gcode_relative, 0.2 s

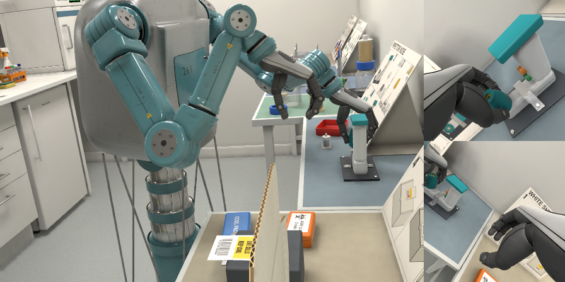R 455 -193 212, 0 0 -100, 99 17 0, 35, tips 15 22 124, 24 72 125, 6 72 125. L 546 79 70, -1 0 -100, -99 -13 1, 29, tips 18 -24 124, 24 -70 125, 6 -68 125. Base. Camera 670 -1121 450, -39 87 -29, 92 38 -11

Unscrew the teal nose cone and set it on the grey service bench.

T1 G91 G1 X0.0 Y0.0 Z0.0 A0.0 B0.0 C0.0 S35.8
T2 G91 G1 X0.9 Y0.0 Z0.2 A0.2 B-0.2 C21.8 S14.2
